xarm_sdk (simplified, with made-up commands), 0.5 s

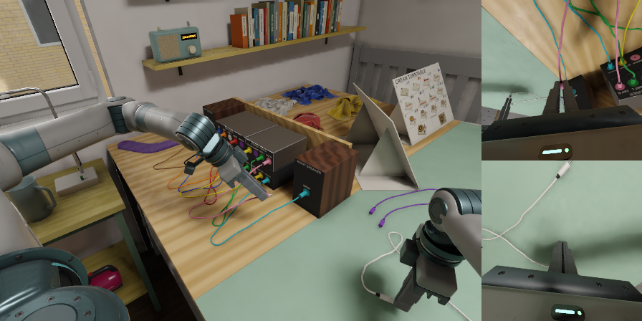R 513 -503 44, 0 8 -100, -100 -9 0, 2. L 578 -131 136, 41 -40 -82, 70 71 0, 10. Base. Camera 98 -420 595, 69 50 -53, 56 -83 -7
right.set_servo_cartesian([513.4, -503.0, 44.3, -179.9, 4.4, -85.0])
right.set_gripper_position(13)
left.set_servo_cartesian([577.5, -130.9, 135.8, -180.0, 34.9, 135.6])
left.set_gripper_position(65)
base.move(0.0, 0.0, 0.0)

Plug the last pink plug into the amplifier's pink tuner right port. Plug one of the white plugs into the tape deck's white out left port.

right.set_servo_cartesian([520.3, -375.2, 39.9, -179.7, 5.2, -79.4])
right.set_gripper_position(0)
left.set_servo_cartesian([633.4, -3.3, 143.2, -179.9, 34.8, 151.7])
left.set_gripper_position(0)
base.move(-0.1, -0.1, 0.0)
